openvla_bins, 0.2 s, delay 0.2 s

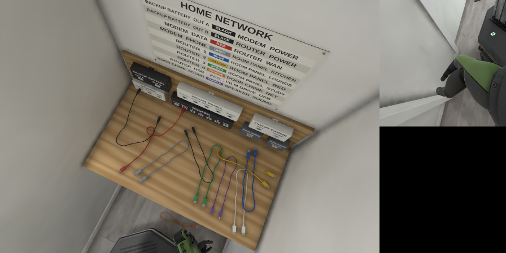R 119 687 1476, 86 -4 50, -11 96 26, 11, tips 16 28 124, 15 65 126, 6 44 74, -10 41 66. Base. Camera 2063, -1 -31 -95

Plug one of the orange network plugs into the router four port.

128 131 136 128 128 128 29 128 128 128 128 128 128 128 128 128 128 128 128 128 128 128
